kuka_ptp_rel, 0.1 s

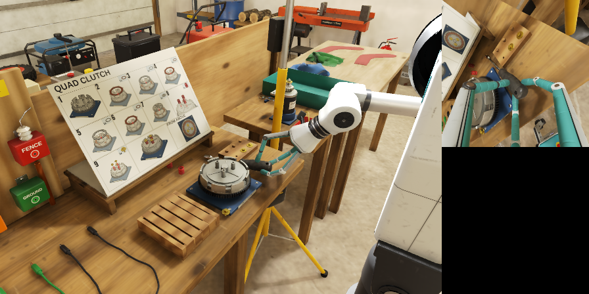R joints -39 49 19 133 -140 53 14, 393 -299 22, 64 12 -76, -75 -13 -65, 30, tips 0 -21 198, 19 11 199, -18 10 198. Torso joints 431. Base. Camera 59 414 591, 48 -69 -54, -82 -57 0

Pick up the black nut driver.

PTP_REL {A1 2.83, A2 1.80, A3 -0.38, A4 0.69, A5 1.58, A6 4.38, A7 1.53}
GRIP(13.9)
